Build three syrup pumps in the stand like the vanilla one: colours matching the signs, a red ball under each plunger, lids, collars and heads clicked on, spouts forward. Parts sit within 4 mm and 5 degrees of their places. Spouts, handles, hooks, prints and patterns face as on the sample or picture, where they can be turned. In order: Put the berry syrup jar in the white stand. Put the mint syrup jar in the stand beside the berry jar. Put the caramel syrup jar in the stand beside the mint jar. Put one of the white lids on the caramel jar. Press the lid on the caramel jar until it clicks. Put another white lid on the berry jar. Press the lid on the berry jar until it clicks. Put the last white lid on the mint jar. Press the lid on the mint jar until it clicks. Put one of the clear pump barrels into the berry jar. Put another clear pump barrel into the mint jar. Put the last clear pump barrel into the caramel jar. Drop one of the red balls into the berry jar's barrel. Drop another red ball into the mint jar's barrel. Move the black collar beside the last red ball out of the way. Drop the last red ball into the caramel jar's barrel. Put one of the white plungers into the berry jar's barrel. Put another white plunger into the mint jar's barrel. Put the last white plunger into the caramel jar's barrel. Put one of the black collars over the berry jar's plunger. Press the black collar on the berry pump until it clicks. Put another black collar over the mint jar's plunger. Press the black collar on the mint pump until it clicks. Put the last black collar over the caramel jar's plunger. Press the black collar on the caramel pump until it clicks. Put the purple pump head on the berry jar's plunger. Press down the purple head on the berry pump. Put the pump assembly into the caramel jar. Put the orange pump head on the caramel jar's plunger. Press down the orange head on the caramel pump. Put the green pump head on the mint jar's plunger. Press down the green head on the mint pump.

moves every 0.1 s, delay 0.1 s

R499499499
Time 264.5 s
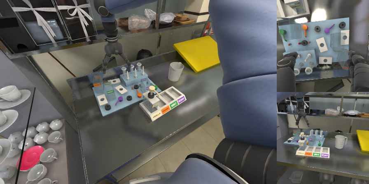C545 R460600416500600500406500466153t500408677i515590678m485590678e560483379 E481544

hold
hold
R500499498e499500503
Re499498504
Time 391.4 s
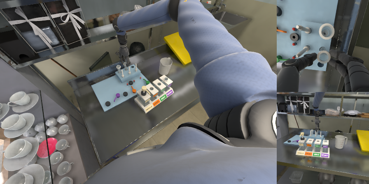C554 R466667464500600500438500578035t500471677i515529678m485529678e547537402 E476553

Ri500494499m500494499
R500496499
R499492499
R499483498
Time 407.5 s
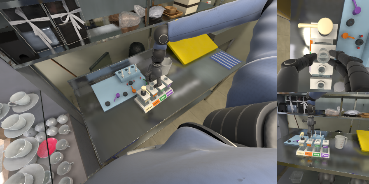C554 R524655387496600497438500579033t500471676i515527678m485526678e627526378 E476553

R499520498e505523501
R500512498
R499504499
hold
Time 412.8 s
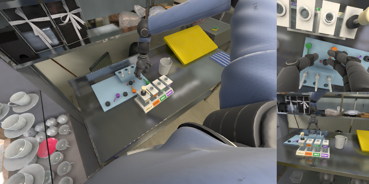C554 R505655412498600498431498427026t500475676i515523678m485524678e602521390 E476553

R494504506501480500500e496510504
R494504506501480500500e499517504
R494504506501480500500
R494503507501480500500
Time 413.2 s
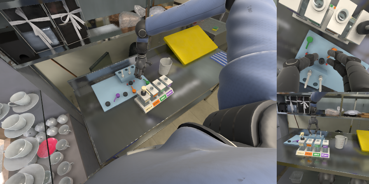C554 R502657415498600499455498411026t500475676i515523678m485524678e599524391 E476553

R493502507501480500500
R493503505501481500500
R493504506501481500500
R494504506501480500500e491498503
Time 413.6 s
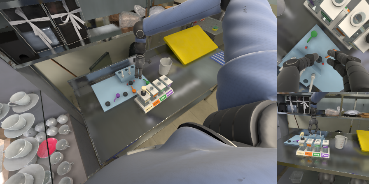C554 R500659418499600499482499402026t500475676i515523678m485524678e596525393 E476553

R494504506501480500500
R494504506501480500500
R493504506501480500500
R494504506501480500500e494513504
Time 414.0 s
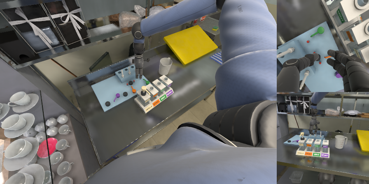C554 R497662421499600499511499401026t500475676i515523678m485524678e591524394 E476553

R494504506500481500500e496516504
R495505505500481500500
R494505506501480500500
R493505505501480500500
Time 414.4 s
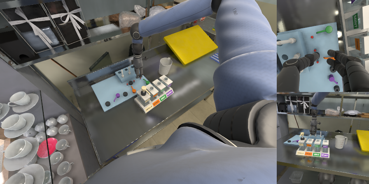C554 R495664424499600499539499408026t500475676i515523678m485524678e589527395 E476553

R493505505501480500500
R494505505501480500500
R495505506501481500500
R495505506501481500500e495511503
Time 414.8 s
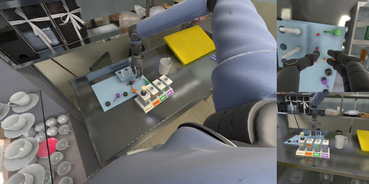C554 R493667427499600500564500423026t500475676i515523678m485524678e584527397 E476553

R495506505500480500500e497514503
R495506505500480500500e494510503
R494506505501480500500
R494507504501480499500
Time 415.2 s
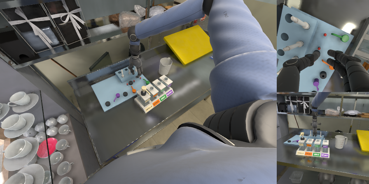C554 R491670430499600499583500444026t500475676i515523678m485524678e582530398 E476553

R494507504501480499500
R494508505501481500500
R495511505500482500500e494512503
R496518505500485500500e494523504
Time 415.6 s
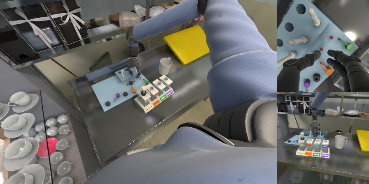C554 R489674432500600500595500470026t500475676i515523678m485524678e577531399 E476553

R496523504501489500500e493525504
R498521501501495500500
R498513499
R499505499
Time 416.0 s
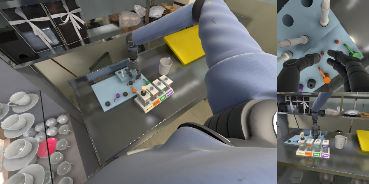C554 R487683434500600500598500483026t500475676i515523678m485524678e574538400 E476553

hold
R500499499
hold
hold
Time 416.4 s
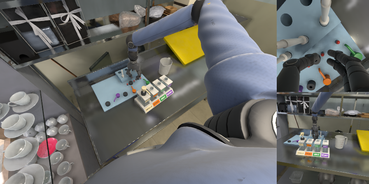C554 R487684434500600500598500482026t500475676i515523678m485524678e574539400 E476553

hold
hold
R499503498
R499508498
R500515498
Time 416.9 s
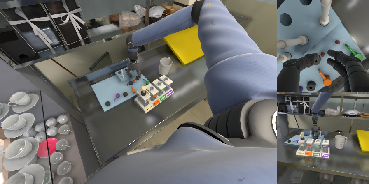C554 R487685434500600500598500482026t500475676i515523678m485524678e574540400 E476553

R500517499
R500515498
R499509498
hold
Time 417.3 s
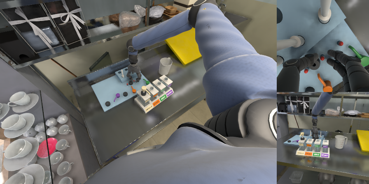C554 R487692434500600500598500482026t500475676i515523678m485524678e572544401 E476553

R499499499
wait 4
R499499499
hold
hold
hold
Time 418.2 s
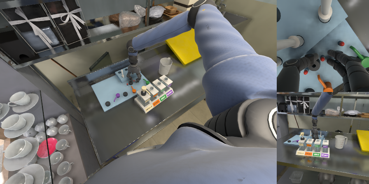C554 R487693434500600500598500482026t500475676i515523678m485524678e572545401 E476553

Rt500504500i500495500m500494499
R500498499
Rt500504500i500495500m500494500
Rt500504500i500495500m500495500
Rt500504500i500495500m500496500
Rt500504500i500495500m500495500
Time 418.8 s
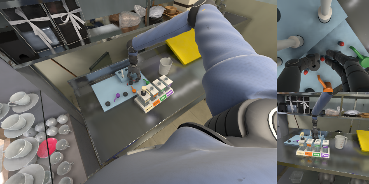C554 R487693434500600500598500482017t500479676i515519678m485518678e572545401 E476553

Rt500504500i500495500m500495500
Rt500504500i500495500m500495500
Rt500499500i500495500m500501500
Ri500495500m500501499
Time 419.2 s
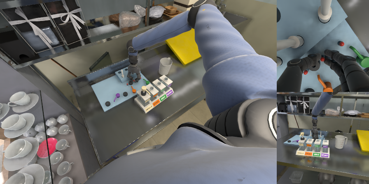C554 R487693434500600500598500482007t500484677i515512678m485514679e572545401 E476553

Rt500503499i500499499m500496498
Rt500505499i500499499m500494499
Rm500494499
hold
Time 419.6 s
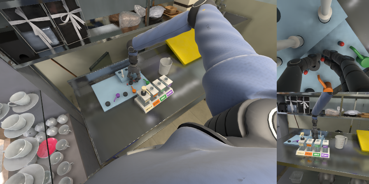C554 R487693434500600500598500482005t500484676i515508677m485514678e572545401 E476553

hold
R499496499
R499492499
R501483498
